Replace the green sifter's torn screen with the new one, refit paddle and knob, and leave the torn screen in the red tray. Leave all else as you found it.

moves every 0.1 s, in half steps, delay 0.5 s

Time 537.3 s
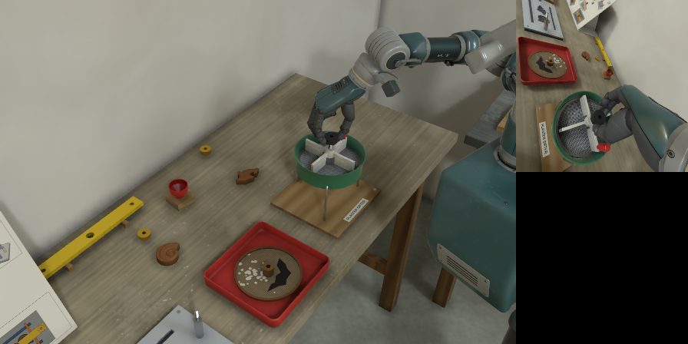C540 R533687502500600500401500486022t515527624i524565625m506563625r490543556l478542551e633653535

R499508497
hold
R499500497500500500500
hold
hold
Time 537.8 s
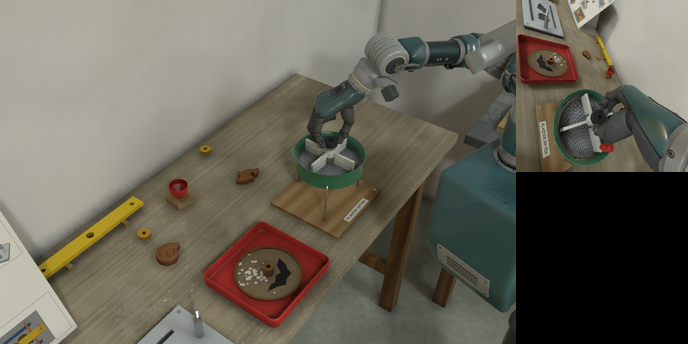C540 R533689502500600500401500486022t515527624i524565625m506563625r490543556l478542551e633654535

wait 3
R501500498501538498500
R501500498501578498500e483490502
R501500498500606500500
R501502498499612502500
R501502498500616500500t503516496
R499500497500616500500e394464486
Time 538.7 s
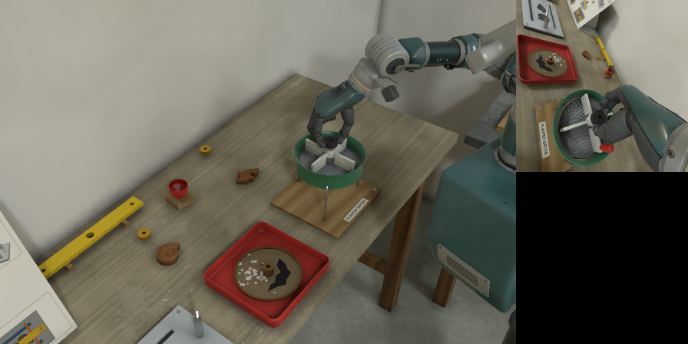C540 R533689502499600500401499488022t515527624i524565625m506563625r490543556l478542551e633654535

R499498497500590500500e416450483
R499492497502548501500e459452487
Re489468492
R498492499
hold
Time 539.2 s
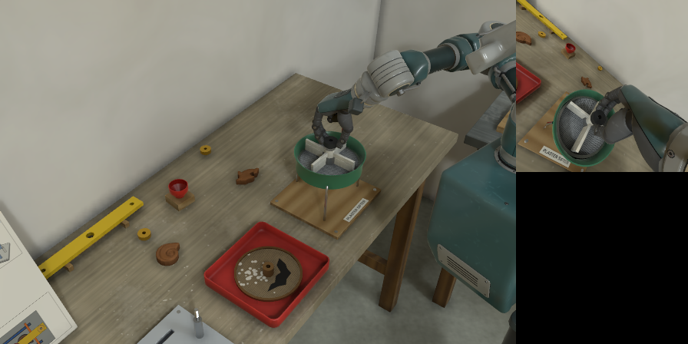C540 R534689502500600500430500571022t515527624i524565625m506563625r490543556l478542551e615648533

hold
hold
R497498496t502513497i499494498m500497499
R497502496t501504500i500498500m500499500
R498502495t500499500i500501500m500501500
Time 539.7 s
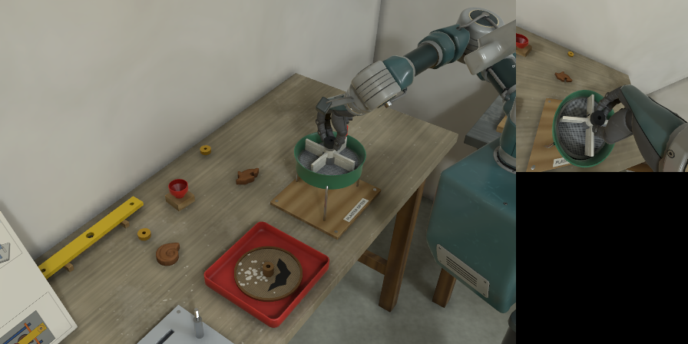C540 R534689502500600500455499589022t515526624i524564625m506562625r490543556l478542551e610642532

Rt500499500i500501500m500501500
Rt500498500i500502500m500502500
R494502490t500498500i500502500m500503500
R475500466t501494500i500506500m500509500r500499502l500499501e462480486
R460500443i500508500m500512500r500498503l501498503e437468478
R476498444m501510499r500498506l501498506e452466479
R506500467t500499500r500500504l500500504e493474492
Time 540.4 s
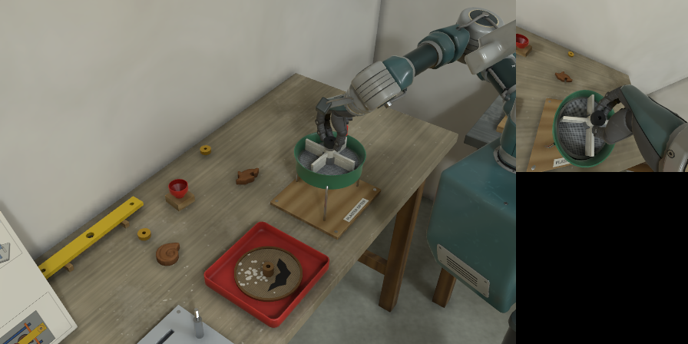C540 R534689502500600500455499589026t514523625i524566625m506564625r490543556l478542551e610642532

R520500501m500499500r500499503l500500502e522476501
R514498521r500500502l500500502e529482504
R520500531m499495500r500500502e538492509
R533500531m498495500r500500502
R546500524m498494499r500500502l501500501
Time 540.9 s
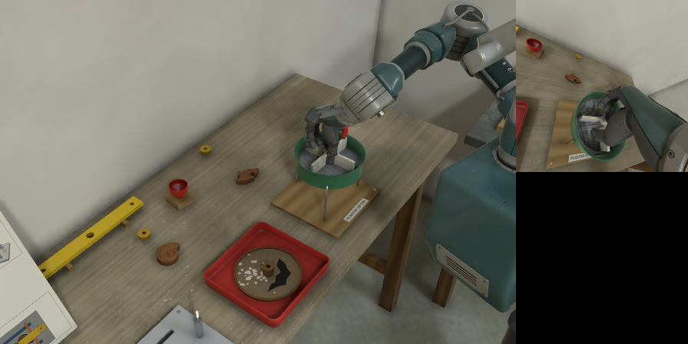C540 R529690493500600501454499589043t515518625i524575625m506579625r490541561l478540556e601636528

R550500513
R543502496r500499501l501500501
R530502482m500501500r500499501l500499501
R516500470i499494499m501502500
R506500463i499493499
